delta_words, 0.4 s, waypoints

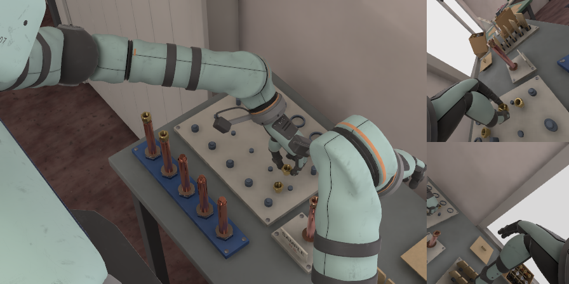R 190 730 488, 0 100 0, 80 0 61, 81, tips 13 -10 103, 18 89 104, 3 90 105. L 93 959 710, 0 100 0, -84 0 55, 6, tips 13 -25 104, 13 -51 106, 5 -37 56. Base. Camera 998, -3 78 63, 100 4 0

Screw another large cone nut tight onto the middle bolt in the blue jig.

R left 1 tipaway 0t500500500 L left 43 up 41 near 4 ccw 28 close 6t500494499i501506498m500500501
